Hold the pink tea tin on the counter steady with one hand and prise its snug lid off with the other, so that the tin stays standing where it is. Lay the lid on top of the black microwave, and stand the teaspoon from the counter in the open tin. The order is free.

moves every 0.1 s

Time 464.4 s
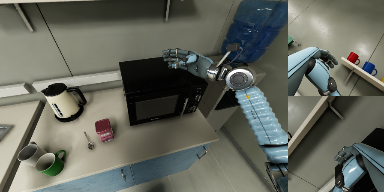C544 R524562365400508494495513599108t516523626i525655627m507655627r489656622l472656603e596595270 L375548298548506588578543454108t516477626i525345627m507345627r489344622l472344603e424604194

Lt500499500i500501500m500501500r500501500l500501501
R496501498 L502502501500501501500t500498501i500502501r500505500l500503502
R489503496500499499500 L504506503500503503500t500491502i500507503m500504501
R478507493501499498500 L508511505500506506500t500497501i500502501m500501501
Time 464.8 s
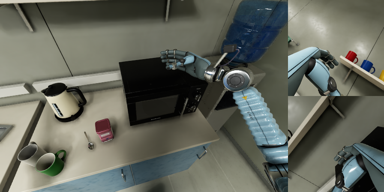C544 R521563364401509494495513599108t516523626i525655627m507655627r489656622l472656603e595595270 L376550299551508586575546452108t516472628i525349629m507347628r489349622l472347605e424605196

R466511489502498498500 L513516508499509509500t500491501i500506502m500504501
R458513485502498498500 L516519510499511511500t500502498i500500498m500502499l501502502
R454514483502498497500 L517521512499512513500
R453515483502497496500e472517502 L518522512499513513500t500504498l501501501
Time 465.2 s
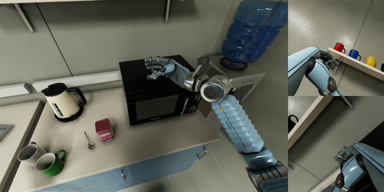C544 R502569357401513491492510599108t516523626i525655627m507655627r489656622l472656603e587601270 L384559303562519576556557440106t516472626i525350628m506350627r489349622l473349607e426610205

R452515484502497496500 L519522512499513513500t500501500l500498499
R452515483502497497500 L519522512499513514500
R453515483502497497500 L519522512499513514500
R453516483502497497500 L519521512499513513500
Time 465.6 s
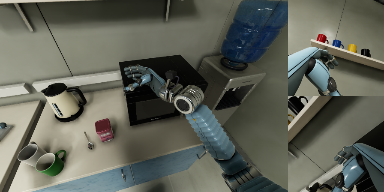C544 R483576350402518488489508599108t516523626i525655627m507655627r489656622l472656603e574608270 L392568308570532564534564431106t516472627i525350627m506350627r489349622l473348606e424612212

R452515483502497496500 L519521512499513513500
R452515483502497496500 L519522512499512513500
R453515484502497497500e464509494 L519521512499512513500
R454518484502497497500 L519521511499513514500
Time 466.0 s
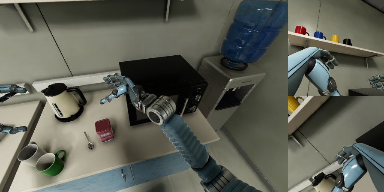C544 R459584341404524484484505599108t516523626i525655627m507655627r489656622l472656603e558613268 L402580313573549548503568426106t516472627i525350627m506350627r489349622l473348607e420612219

R455522484502497496500 L519521511499513514500
R460529487502497496500e472506487 L520521512499512513500
R466536490502497496500e469508477 L520521513499512513500
R475543493502498496500e478507478 L520521512499513514500
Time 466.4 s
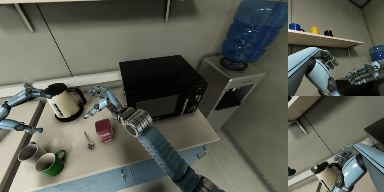C544 R442598335407530480480502598108t516523626i525655627m507655627r489656622l472656603e545616262 L410591318569564533474564428106t516472627i525350627m506350627r489349622l473348607e414610225

R484548497502498497500e494504488 L520521511499513514500
R494551501501498497500e506502497 L521521512499512513500
R502552505501498497500e512500503 L522521512499512513500
R505550506501498498500e514498507 L522521512499512513500
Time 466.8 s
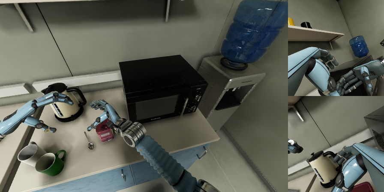C544 R439621336409535478477500597108t516523626i525655627m507655627r489656622l472656603e545617259 L419601323560578519448555435106t516472627i525350627m506350627r489349622l473348607e410608233

R507547506501499498500e513497510 L521521512499512514500
R507538505501499498500e508497508 L521522512499513514500
R505526503500499498500e502499504 L522522512499513513500
R502513502 L522522511499512513500
